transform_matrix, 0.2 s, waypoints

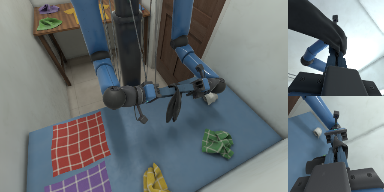R 451 4 1014, 3 97 -24, 43 20 88, 12. L 447 39 1013, -2 -97 25, 43 21 88, 9. Base. Camera 736 -228 1444, -56 23 -79, 36 93 2
right matrix: -0.905 0.425 0.028 0.451 0.126 0.205 0.971 0.004 0.407 0.882 -0.239 1.014; gripper: 0.012
left matrix: 0.902 0.431 -0.022 0.447 -0.125 0.212 -0.969 0.039 -0.413 0.877 0.245 1.013; gripper: 0.009
base: 0.000 0.000 0.000

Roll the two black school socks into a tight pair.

right matrix: -0.905 0.424 0.021 0.450 0.122 0.213 0.970 -0.011 0.407 0.880 -0.244 1.016
left matrix: 0.902 0.431 -0.022 0.447 -0.124 0.210 -0.970 0.039 -0.413 0.878 0.243 1.013; gripper: 0.005
